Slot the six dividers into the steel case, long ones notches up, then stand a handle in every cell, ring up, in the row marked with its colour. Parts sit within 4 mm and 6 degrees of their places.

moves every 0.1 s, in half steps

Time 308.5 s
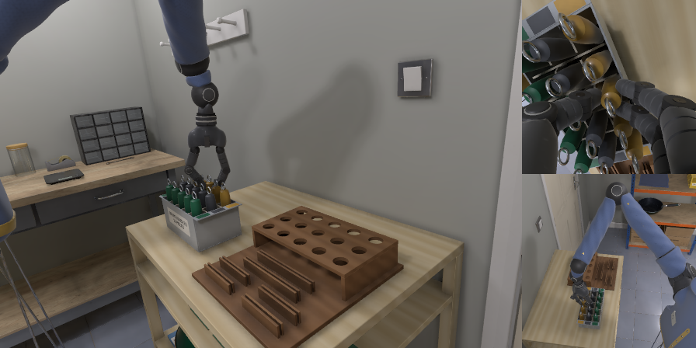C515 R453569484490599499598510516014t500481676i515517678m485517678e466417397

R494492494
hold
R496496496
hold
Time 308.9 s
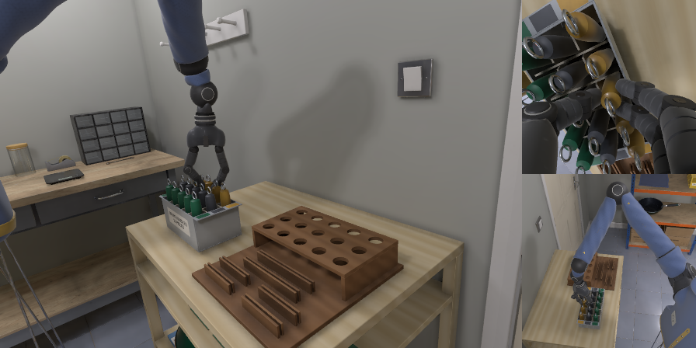C515 R453569483490599499598510516014t500481676i515517678m485517678e466417396

hold
hold
R497496500500500497500
R497498500500500494500
R499498501500500494500
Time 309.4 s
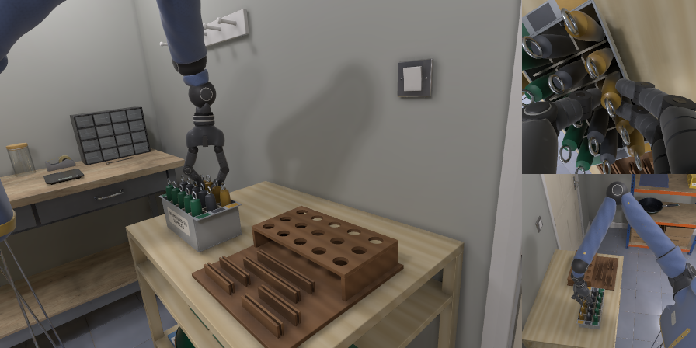C515 R453569483492600499598508516014t500481676i515517678m485517678e466416397

R500498500500500494500
hold
hold
hold
R496500501
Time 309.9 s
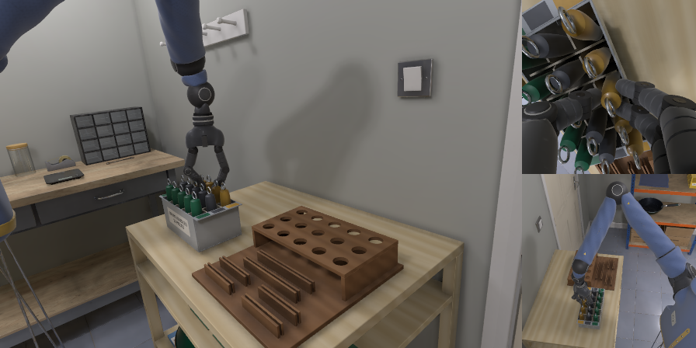C515 R453569483494600498599506515014t500481676i515517678m485517678e466416397

R496504501t500511496i500490497m500491497
R497504500t500504499i500497499m500497499
Rt500499500i500501500m500501500
Rt500498500i500502500m500502500
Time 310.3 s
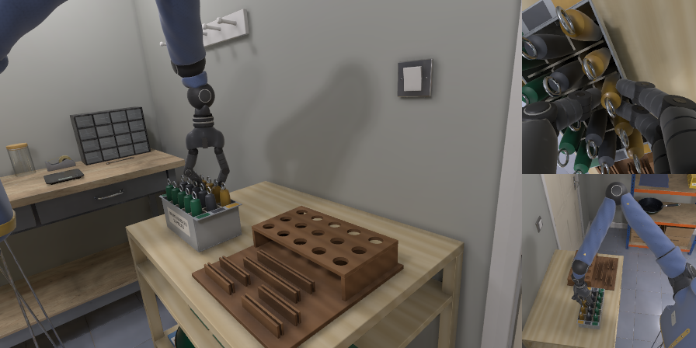C515 R453570483494600498599506516016t500480676i515518678m485518678e466416398

Rt500497500i500503500m500502500
Ri500502500m500502500
hold
hold
Rt500501500
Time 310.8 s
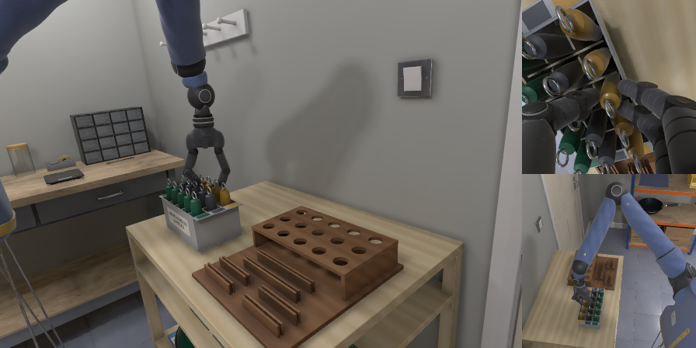C515 R453571483494600498599506516021t500478676i515521678m485521678e466417398

hold
hold
R497488500
R497478500
R496468501
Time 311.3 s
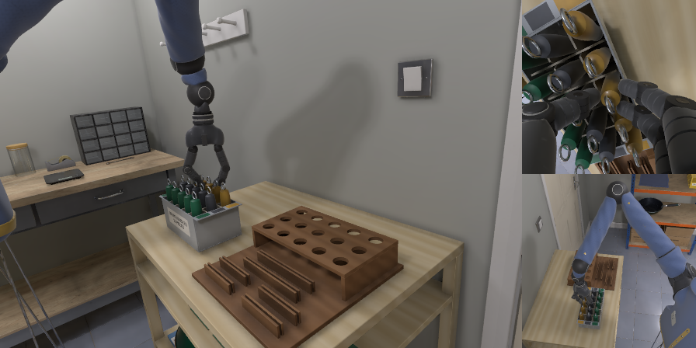C515 R453568483494600499599506515020t500478676i515521678m485521678e465415397

R494462500
R496454499t500499500i500501500m500501500
R497446500t500496500i500504500m500504500e488482478
R497436500t500487501i500512500m500512500e492488470
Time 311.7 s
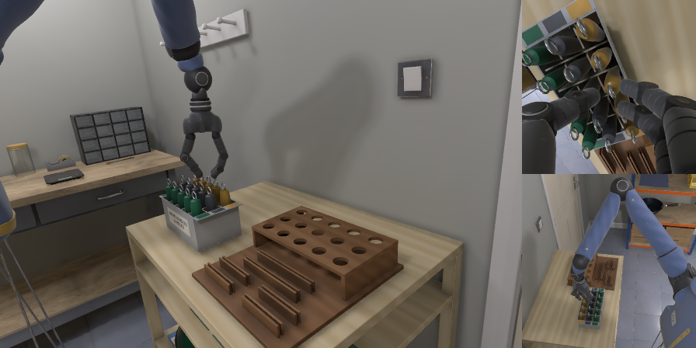C515 R453558483494600499599506516024t500476676i515523678m485523678e462411393

R497428500t500484501i500516500m500516500e501502462
R500418503t500487500e495496465
R504410507e481478476
R509406511e473464485
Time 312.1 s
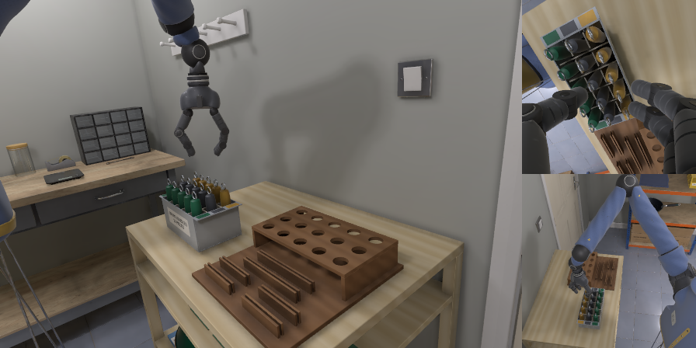C515 R454542484494600499599506516053t500462677i515537678m485537678e460407385

R513408515e473464493
R517418519e476468502
R519432518e479474507
R512460511e489486506
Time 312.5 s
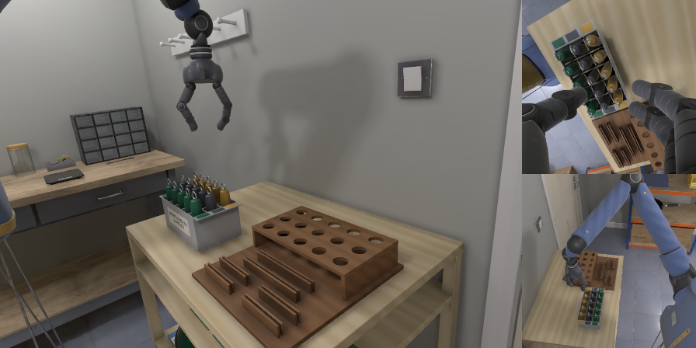C515 R459524488494600499599506516054t500461676i515538678m485538678e454400384

R501486504e499498504
R497496500e503504503
hold
hold
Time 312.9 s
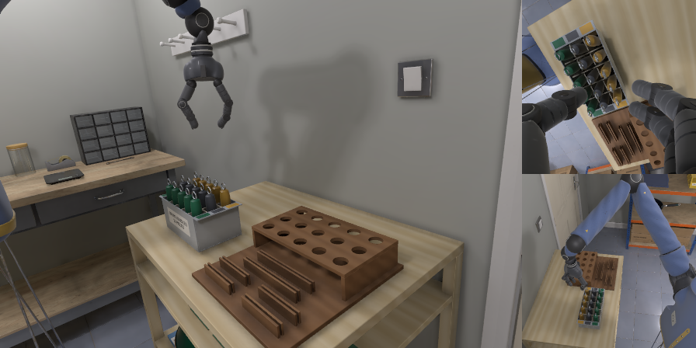C515 R459523488494600498599506516054t500461676i515538678m485538678e453399385

hold
hold
hold
hold
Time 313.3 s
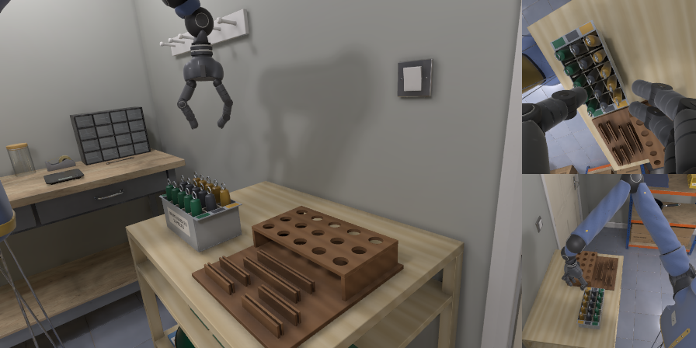C515 R459523488494600498599506516054t500461676i515538678m485538678e453399385

done
